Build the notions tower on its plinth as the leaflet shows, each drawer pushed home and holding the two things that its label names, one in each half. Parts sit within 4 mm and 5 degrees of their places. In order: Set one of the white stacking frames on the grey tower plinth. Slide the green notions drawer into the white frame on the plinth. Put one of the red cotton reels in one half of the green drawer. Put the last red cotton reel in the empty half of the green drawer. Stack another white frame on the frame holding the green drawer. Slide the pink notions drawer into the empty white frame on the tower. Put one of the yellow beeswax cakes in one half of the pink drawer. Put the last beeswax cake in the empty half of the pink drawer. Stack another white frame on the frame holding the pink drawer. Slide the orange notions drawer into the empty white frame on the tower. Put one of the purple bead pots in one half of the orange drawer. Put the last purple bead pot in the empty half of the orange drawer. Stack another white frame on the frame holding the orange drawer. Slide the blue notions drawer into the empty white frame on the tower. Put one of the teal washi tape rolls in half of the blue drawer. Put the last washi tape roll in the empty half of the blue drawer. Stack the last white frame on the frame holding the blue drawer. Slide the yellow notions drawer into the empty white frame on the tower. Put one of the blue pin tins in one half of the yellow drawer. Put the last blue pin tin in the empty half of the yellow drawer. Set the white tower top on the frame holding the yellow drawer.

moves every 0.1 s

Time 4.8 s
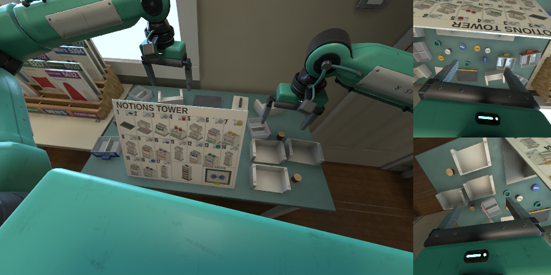C556 R557596323500600499402500522110e638552280 L470580351501600500402501522110e380540326 E513555

R500499499 L500499499
R503499498
R509499497
R520499494
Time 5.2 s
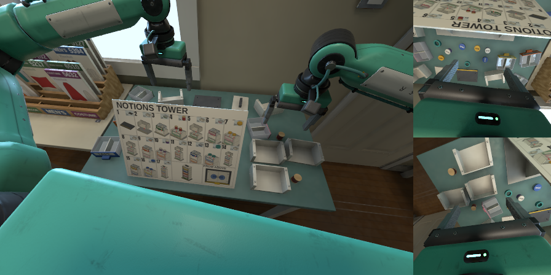C556 R560596323500600499402500522110e640552279 L470580351501600500402501522110e380540325 E513555

R532499492
R536499491
R533500491
R523500493
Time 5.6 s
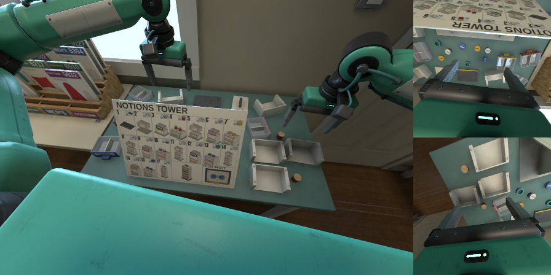C556 R574596319500600499402500522110e648553266 L470580351501600500402501522110e380540326 E513555

R512499496
R505499499
hold
hold
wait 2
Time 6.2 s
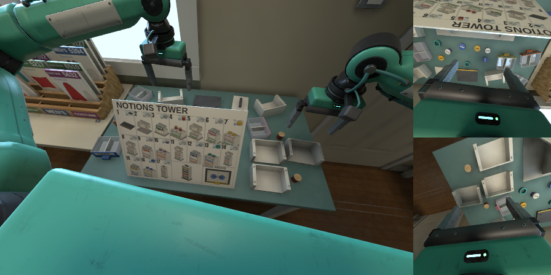C556 R576596319500600499402500522110e649554263 L470580351501600500402501522110e380540326 E513555

hold
R499499498
hold
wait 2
B505503505
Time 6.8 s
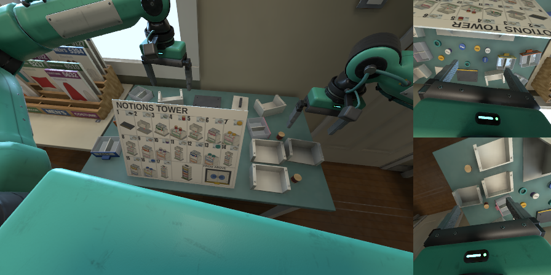C556 R576596319500600499402500522110e649554263 L470580351501600500402501522110e380540326 E513555

B515510517
R498499501 B526517530
R496500503500500499500 B530519535
B525516528
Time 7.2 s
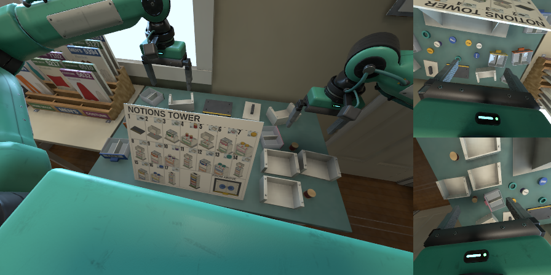C556 R576596319500600499402501522110e649554264 L470580351501600500402501522110e380540326 E513555

B512508514
hold
hold
R502499498
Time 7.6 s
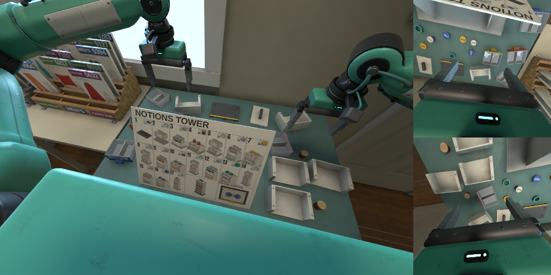C556 R576595318501600500402501522110e649554263 L470579350501600501402501522110e380539326 E513555

hold
hold
hold
hold
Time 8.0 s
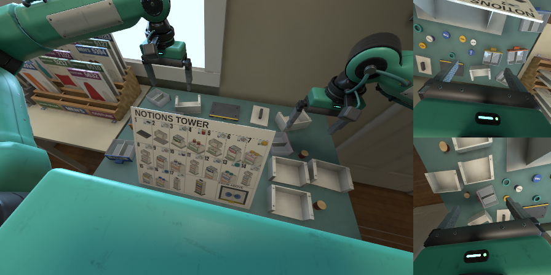C556 R576596319501600499402501522110e650554263 L470580351501600500402501522110e380540325 E513555

hold
hold
E499500
E484499
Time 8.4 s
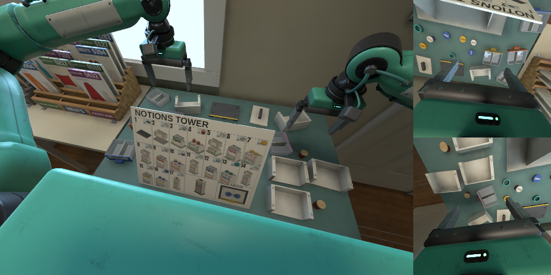C556 R576596319501600500402501522110e649554263 L470580351501600500402501522110e380540326 E513555

E459497
E436496
E430496
E446497
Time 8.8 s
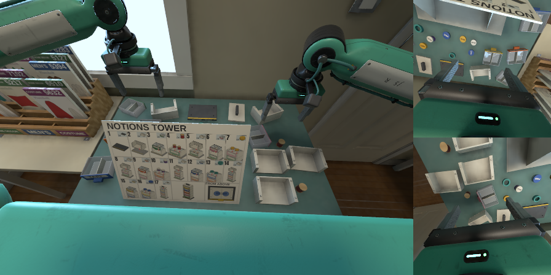C555 R554596334501600500400501500110e638554295 L444580341501600500400501500110e362540297 E500554

hold
hold
hold
hold
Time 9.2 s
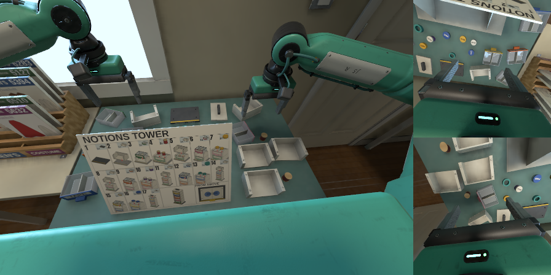C555 R543596339501600500401501489110e630554310 L432581335501600500401501489110e355540282 E494554

hold
hold
R500499500500503500460 L497499501500500500460
R500499501500507500460 L493500504500501500460
R499499505500517500460 L483504512499503500460
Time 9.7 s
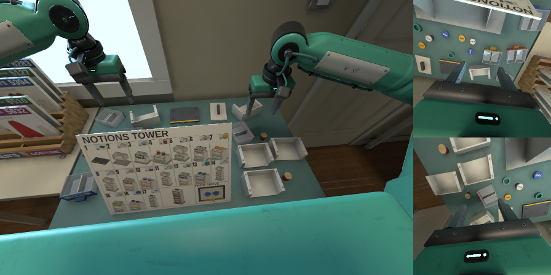C555 R543596340501600500400501498063e630554310 L429581337501600500400501491065e355540282 E494554

R499499510500527500460 L473509521499505500460
R498500517500536500475 L465521528499507500465
R497500522500542500500 L460532531498508500500
R497499528500544501500e490497509 L458539531498509500500
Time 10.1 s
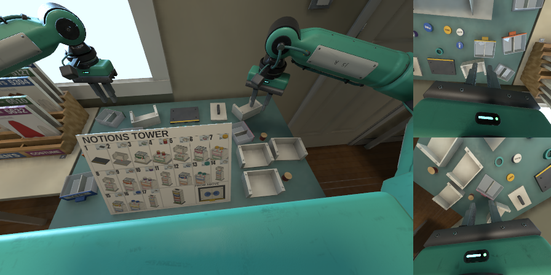C555 R542596348501600499415501552030e627554313 L414592350501600497400501501022e353546280 E494554

R496499532500544501500e487494511 L460542530498510500500e499516501
R496498534500545500500e485497513 L461544529498510500500e503514506
R496498534500545500500 L462544530499509501500
R497500534501545500500 L462545530499508501500
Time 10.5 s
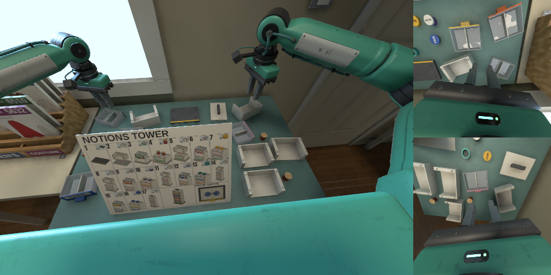C555 R540596362500600498460502592030e621552318 L398609362500600494401501514022e353553282 E494554

R497504534501545500500 L462543529499508500500
R497513532501545501500 L465540527499507500500
R497524529501544501500 L469536524499506501500
R498537525501544500500 L477527519500504501500
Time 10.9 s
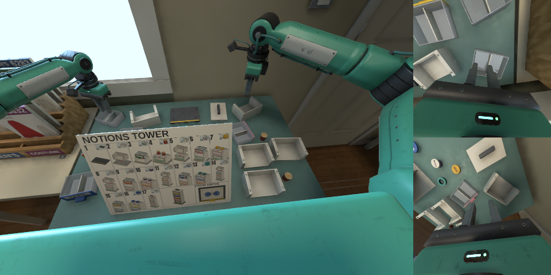C555 R538604378499600499535501594030e615555322 L381628375499600491403502525022e358561288 E494554

R498545521500543500500e486516509 L484518513501502501500
R499545517500538500500 L491509507501501501500
R499540513501532500500 L497503502
R500532508501524500500 L500500500
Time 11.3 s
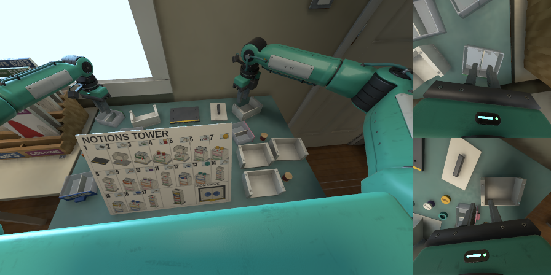C555 R537623385499600499579501561030e610562325 L377632378499600492404501527022e361564291 E494554

R500522505501516500500 L501499499500500500500
R500511503501509501500
R500505500
R500501499500501500500
